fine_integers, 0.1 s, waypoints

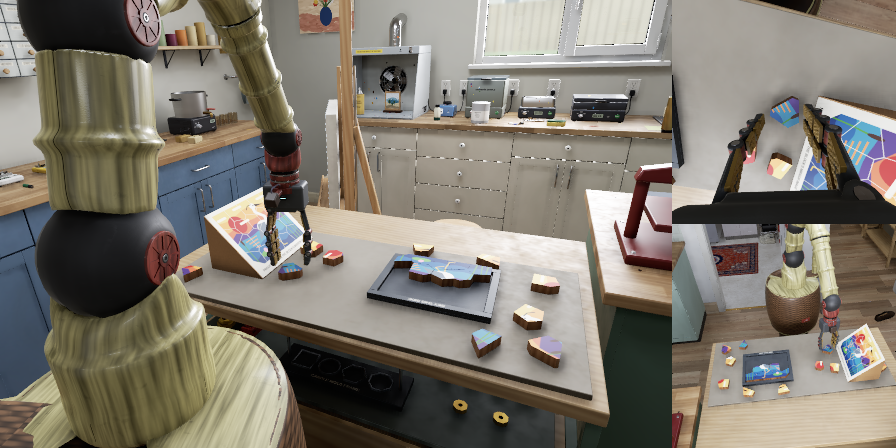R 551 -58 916, 0 0 -100, 9 100 0, 64. Base. Camera -326 -277 1359, 92 11 -38, 11 -99 -3
55120,-5776,91649,-1380,-31375,-20,6364,0,0,0

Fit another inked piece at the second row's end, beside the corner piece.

55150,-5797,90232,-1380,-31375,-6,6364,5,49,-3
